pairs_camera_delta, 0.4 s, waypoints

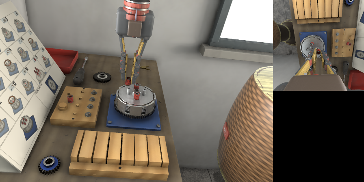R -22 -50 618, -12 83 55, -99 -9 -8, 15. Base. Camera 1256, 12 -83 -55

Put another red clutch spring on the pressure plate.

position x=+5 y=+1 z=+0 rotation rx=+0.0 ry=+0.1 rz=-0.2 grip=-7 | base forward=+0 left=+0 turn_left=+0.0
